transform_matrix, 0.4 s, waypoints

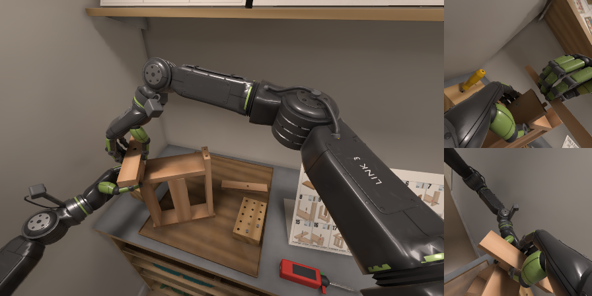R 503 130 334, -1 4 -100, -2 100 4, 34, tips 15 22 124, 22 71 125, 5 71 126, -12 71 122, -28 67 109. L 515 138 253, 0 -100 0, -100 0 -1, 53, tips 15 -14 124, 21 -82 125, 4 -82 125, -13 -82 121, -27 -77 109. Base. Head -13 38. Camera 108 -17 640, 77 -18 -61, -22 -98 0
right matrix: -1.000 -0.019 -0.008 0.503 -0.019 0.999 0.038 0.130 0.007 0.038 -0.999 0.334; gripper: 0.034; thumb: 0.015 0.022 0.124; index: 0.022 0.071 0.125; middle: 0.005 0.071 0.126; ring: -0.012 0.071 0.122; little: -0.028 0.067 0.109
left matrix: -0.006 -1.000 0.003 0.515 0.003 -0.003 -1.000 0.138 1.000 -0.006 0.003 0.253; gripper: 0.053; thumb: 0.015 -0.014 0.124; index: 0.021 -0.082 0.125; middle: 0.004 -0.082 0.125; ring: -0.013 -0.082 0.121; little: -0.027 -0.077 0.109
base: 0.000 0.000 0.000
head: -0.222 0.659

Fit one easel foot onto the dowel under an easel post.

right matrix: -1.000 -0.024 -0.003 0.504 -0.025 0.999 0.034 0.130 0.002 0.034 -0.999 0.332; gripper: 0.019; thumb: 0.017 0.062 0.108; index: 0.020 0.048 0.118; middle: 0.004 0.059 0.122; ring: -0.013 0.065 0.120; little: -0.027 0.066 0.109
left matrix: -0.003 -1.000 0.004 0.515 0.001 -0.004 -1.000 0.138 1.000 -0.003 0.001 0.252; gripper: 0.038; thumb: 0.019 -0.066 0.103; index: 0.020 -0.052 0.118; middle: 0.005 -0.064 0.121; ring: -0.012 -0.074 0.120
